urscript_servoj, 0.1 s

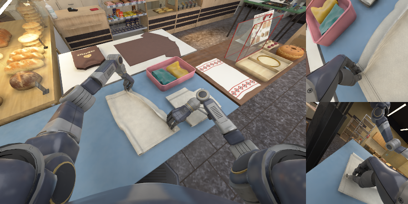R joints 56 41 -78 82 102 -101 -94, 340 -115 39, -23 37 -90, -46 77 43, 0, tips 16 42 124, 22 55 126, 3 52 126, -13 54 123, -29 55 110. L joints 15 73 -66 29 69 -79 -48, 637 201 38, -22 38 -90, -46 77 44, 1, tips 16 -40 125, 22 -55 127, 5 -56 125, -14 -54 123, -29 -55 110. Torso joints 602. Base. Head 0 54. Camera 107 -1 613, 58 0 -81, 0 -100 0
servoj([0.9832, 0.7167, -1.3600, 1.4321, 1.7879, -1.7670, -1.6376]) # right
rq_move(255) # right
set_thumb([0.016, 0.042, 0.124]) # right
set_index([0.022, 0.055, 0.126]) # right
set_middle([0.003, 0.052, 0.126]) # right
set_ring([-0.013, 0.054, 0.123]) # right
set_little([-0.029, 0.055, 0.110]) # right
servoj([0.2534, 1.2702, -1.1440, 0.5146, 1.1980, -1.3736, -0.8410]) # left
rq_move(253) # left
set_thumb([0.016, -0.040, 0.125]) # left
set_index([0.022, -0.055, 0.127]) # left
set_middle([0.005, -0.056, 0.125]) # left
set_ring([-0.014, -0.054, 0.123]) # left
set_little([-0.029, -0.055, 0.110]) # left
set_torso([0.602])
set_base([0.000, 0.000, 0.0000])
set_head([0.0013, 0.9483])

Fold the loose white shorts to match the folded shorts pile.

servoj([0.9930, 0.7350, -1.3768, 1.5012, 1.7252, -1.7414, -1.5931]) # right
rq_move(148) # right
set_thumb([0.015, 0.016, 0.124]) # right
set_index([0.021, 0.074, 0.125]) # right
set_middle([0.004, 0.075, 0.125]) # right
set_ring([-0.013, 0.073, 0.123]) # right
set_little([-0.028, 0.073, 0.110]) # right
servoj([0.3260, 1.2305, -1.1072, 0.6087, 1.2205, -1.3371, -0.8528]) # left
rq_move(147) # left
set_thumb([0.015, -0.016, 0.124]) # left
set_index([0.021, -0.076, 0.125]) # left
set_middle([0.004, -0.073, 0.124]) # left
set_ring([-0.014, -0.073, 0.123]) # left
set_little([-0.027, -0.077, 0.109]) # left
set_base([0.000, 0.000, -0.0002])
